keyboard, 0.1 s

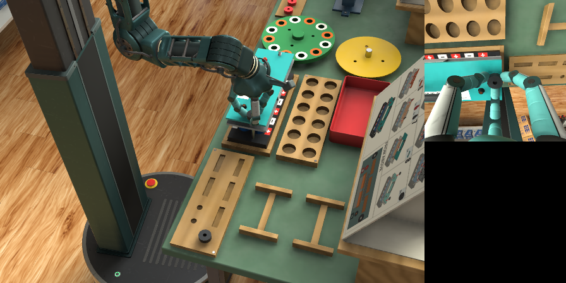R 22 995 992, -1 100 1, -79 0 -61, 23, tips 0 -21 152, 17 10 152, -17 10 152. Base. Camera 1114, -6 74 67, 100 8 0

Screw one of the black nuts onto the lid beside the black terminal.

> a1 e12 x15 thumb 0 2 -1 index -2 -2 -2 middle 2 -1 -2
